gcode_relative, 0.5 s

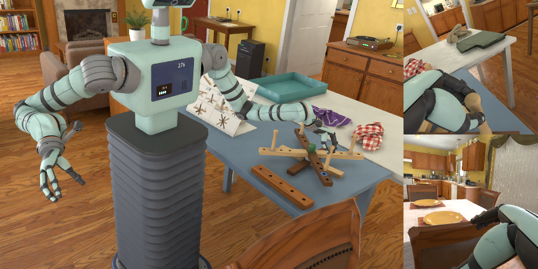R 272 -472 1112, 71 23 -66, 52 -81 28, 81, tips 13 -10 103, 18 89 104, 3 90 105. L 490 468 973, 45 -11 -89, -29 -96 -3, 9, tips 13 -29 103, 20 -51 105, 5 -52 104. Base. Camera 932 -690 1606, -63 62 -47, 68 73 5

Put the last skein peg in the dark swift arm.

T2 G91 G1 X-0.3 Y1.0 Z-2.9 A0.0 B0.0 C0.0 S0.0
